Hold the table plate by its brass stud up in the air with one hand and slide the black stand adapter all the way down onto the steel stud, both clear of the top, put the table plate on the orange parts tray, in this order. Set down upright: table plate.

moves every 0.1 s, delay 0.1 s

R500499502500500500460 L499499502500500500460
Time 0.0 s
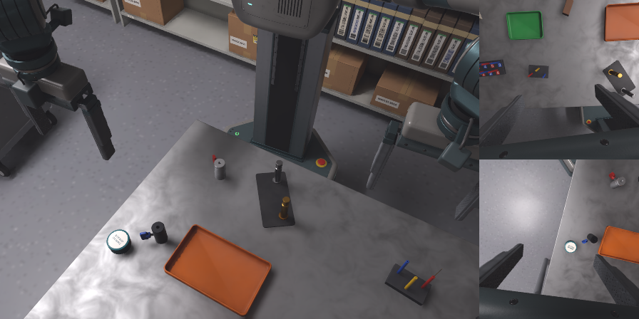C553 R426645362500600500591500460128e402592443 L570644332500600500408500540128e637590384

R501502501500501500460 L497501503500501500460
R504505500501503499460 L492505506501503500460
R509514497503508498460 L484514512502507499468
R515523494505513497465 L474524518503511498500
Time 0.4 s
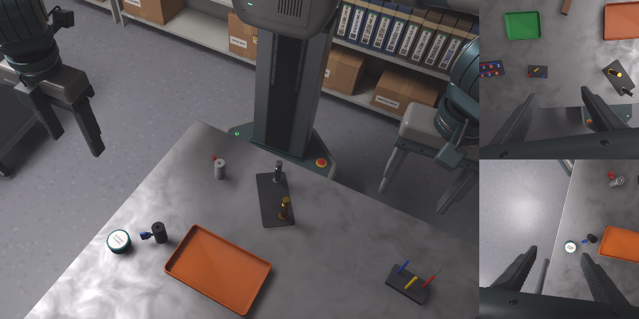C553 R427646361500600501591500458065e402592442 L569645333500600501409500542064e636590384

R520532491506517496500 L465533523504515497500
R524536489507519496500 L460538526505517497500
R525538489507520495500 L457540528506518496500e465506480
R526538489507521494500 L457541530506518496500
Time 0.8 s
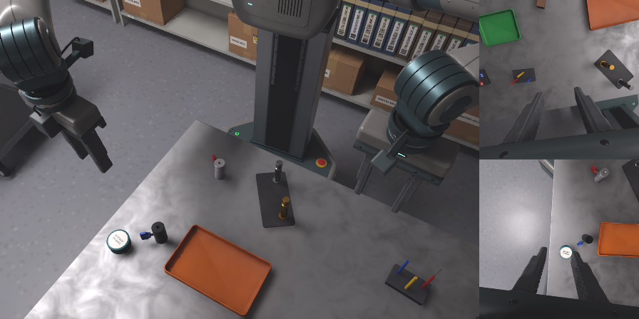C553 R434657358506600508581500442044e407597436 L557656340504600505417500556056e630592379

R527539489506521494500 L457541530505518496500
R527539488506521493500 L457541530505518496500
R527539487505521493500 L457541529505519496500
R528539487505521492500 L457541528505519495500e447515480
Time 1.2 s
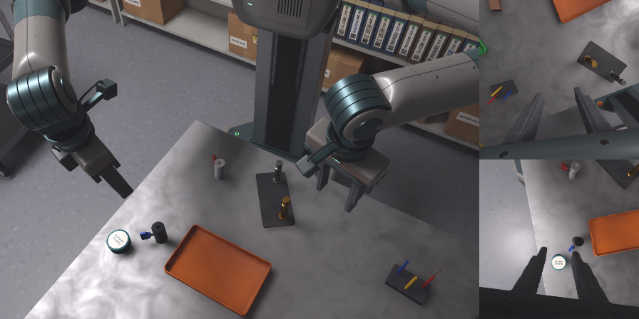C553 R443670354515598513565500424044e413606429 L543670349511599510431500572056e618595373

R527538487504521493500 L458540528504518495500e446513483
R526536488504520493500 L460538527503517495500
R522530490503517494500 L466532523502514496500
R516522493502513495500 L475524517502511497500
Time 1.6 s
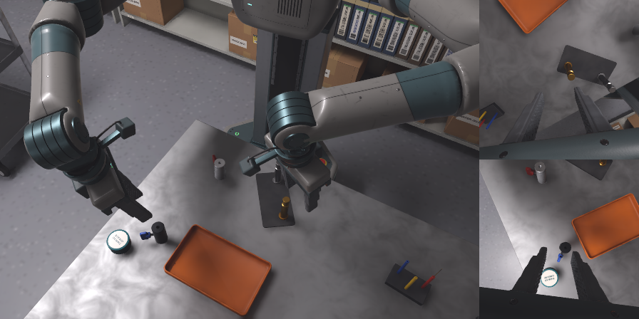C553 R452683349526595514545501411044e419616425 L530684358519597511447500585056e601599367

R510513496 L485514510501507499500
R505505499500504498500 L493506506
hold
L499499502500500500500
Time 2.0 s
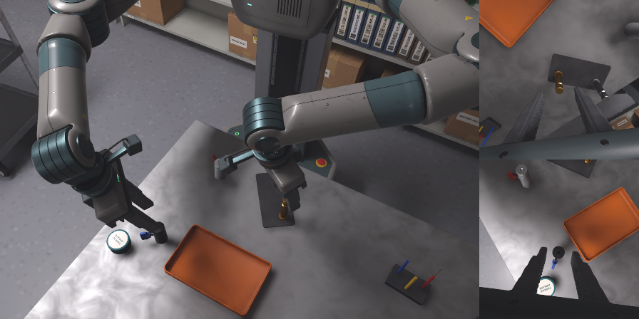C553 R455688347531594513536500407044e421620423 L525689361522597511455500589056e592602365

hold
hold
hold
hold
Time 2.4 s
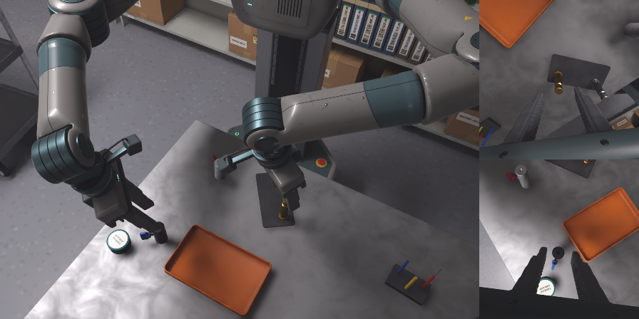C553 R455688347531594512536500407044e421621423 L524689361522597511454500589056e591602365

R501498503
L500498503
R500498503
L500498502
hold
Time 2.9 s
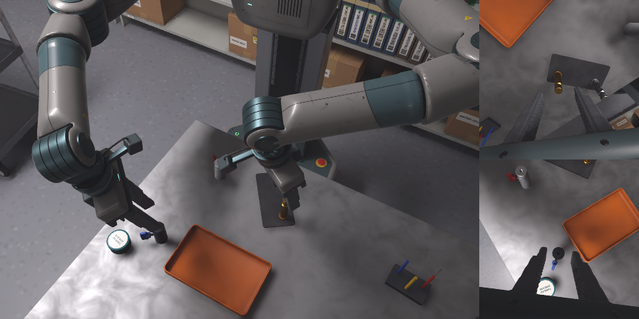C553 R455687347531594512536500407044e420621424 L524688361522597511454500589056e591602365

hold
R501504501 L501505501
R502511501 L502512501
R505524502 L504525502
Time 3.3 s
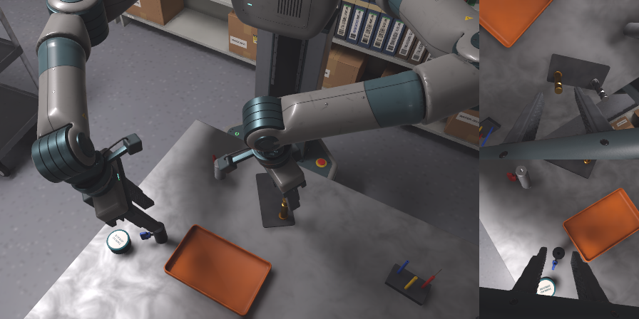C553 R455688347531594512536500407044e420621424 L524689361522597511454500589056e591602365

R506535502 L504535502
R507542503 L505542503e497523496
R507543504499501500500 L505543503e495525496
R506535504 L504535503e495520497
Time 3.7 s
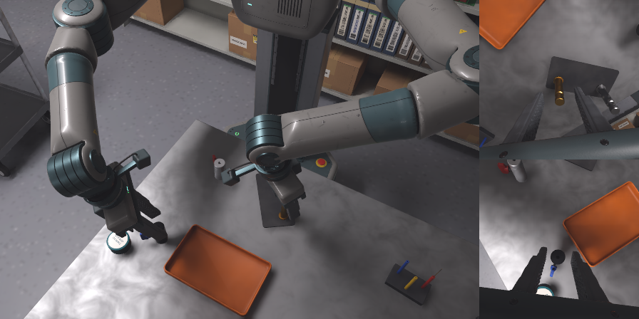C553 R457700347532594513536500407044e421626423 L526701362522597511454500589056e592608364

R504525504 L503525503e496516498
R503513503 L501513503
L501505502
hold
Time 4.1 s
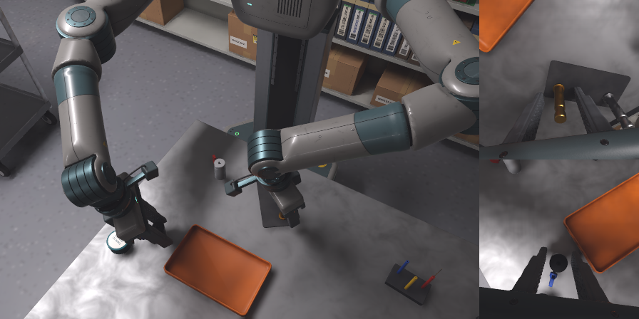C553 R459708348532594512535500407044e421632424 L527709362522597511454500589056e591613363

hold
hold
R499499501500500500460 L499499501500500500460
R500499501500500500460 L499499501500500500460
R500499502500500500460 L500499501500500500460
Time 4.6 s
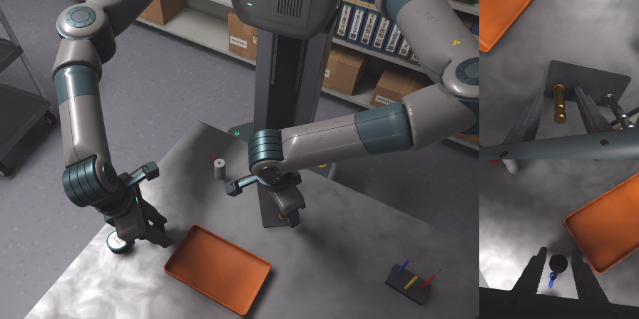C553 R459708348532594512535500406044e421632424 L527709362522597511454500589051e591613363

R500499502500500500490 L500499501500500500480
R500499502500500500490
R500499502500500500490
R500498501 L500498501
R500492501 L500492501
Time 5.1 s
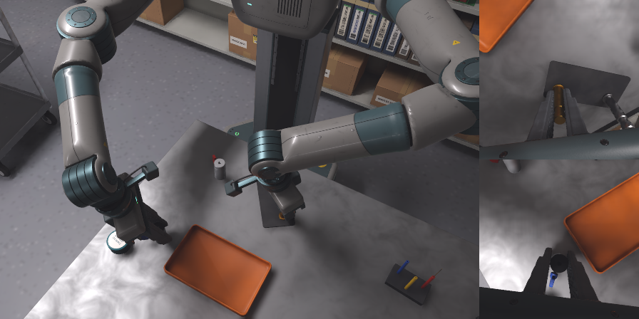C553 R458708348532594512535500406027e421632423 L527709362522597511454500589016e591613363

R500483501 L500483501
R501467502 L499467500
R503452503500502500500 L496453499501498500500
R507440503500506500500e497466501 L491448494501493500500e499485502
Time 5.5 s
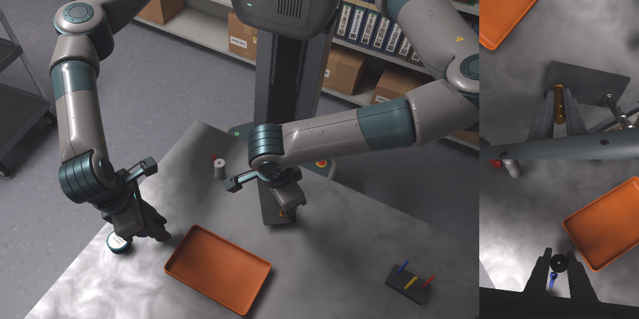C553 R459702348531594512535500406027e421630424 L527704362522597511454501589016e592611363

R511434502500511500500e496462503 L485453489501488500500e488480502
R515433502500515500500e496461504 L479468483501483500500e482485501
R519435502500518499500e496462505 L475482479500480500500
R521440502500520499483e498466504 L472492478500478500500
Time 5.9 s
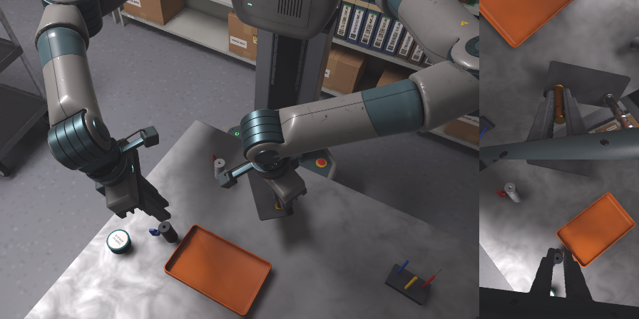C553 R462681348532594507523500403017e418617425 L522690357521597515442500582016e590604364

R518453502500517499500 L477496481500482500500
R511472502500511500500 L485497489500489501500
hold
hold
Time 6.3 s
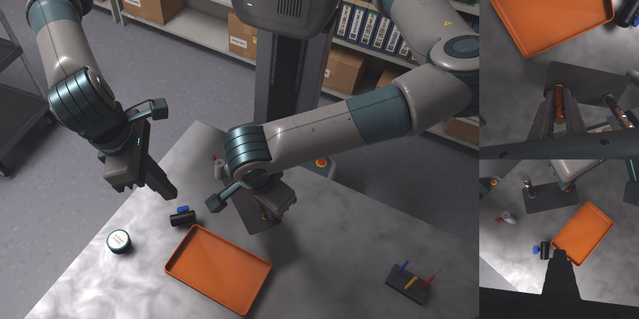C553 R468667348533594501506500400000e416607427 L515689351518597518428500569016e583604364

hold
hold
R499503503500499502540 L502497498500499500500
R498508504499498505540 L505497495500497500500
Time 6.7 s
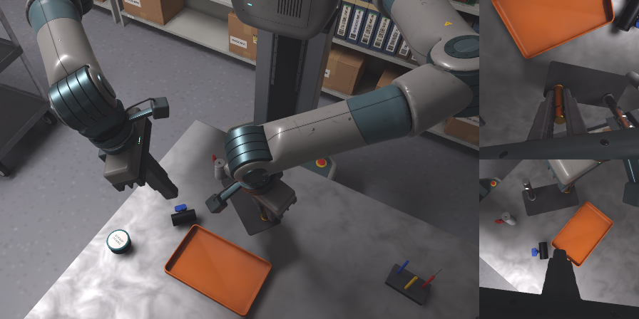C553 R468667348533594501505500400000e416606428 L515690351517597518428500569016e583604364

R497517507499496510540 L511497487501495500500
R496525509498495515510 L516498481501492501500
R495533511498494518500 L520498476501490501500
R494536511498493520500 L522498473500489501500
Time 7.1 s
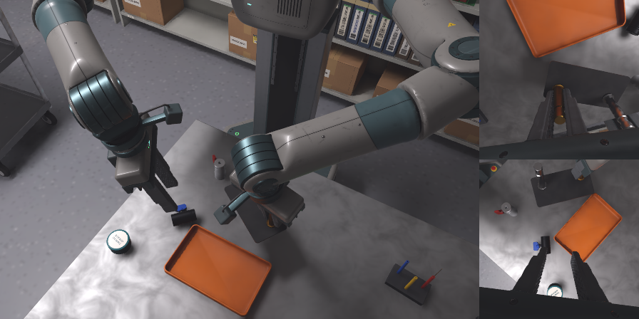C553 R467673350522598501509499400044e417606427 L518689346516597519423500564016e585605364

R493537511497492521500 L522497473500489500500
R493537511497492522500 L520497475500490500500
R493537511496492522500 L515497480500492500500
R492537511496492521500 L510497487500495501500
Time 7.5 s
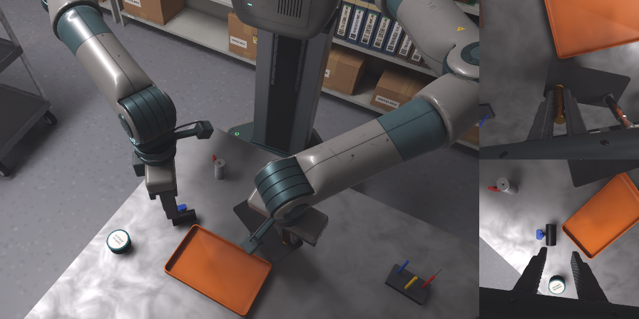C553 R465686353498600499518500402044e420606425 L526690337514597521416500554016e590607364

R493535511495492520500 L505497494
R493532510495493518500
R495524508496494515500
R496517506497496510500
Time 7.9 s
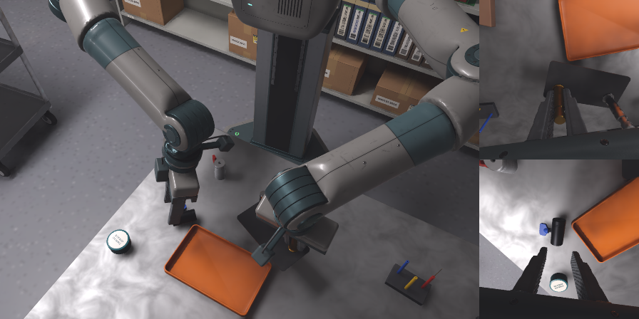C553 R462698356476597493527500404044e425607423 L528690334513597521414500552016e591607364

R498508504498498506500
R499503502
hold
hold
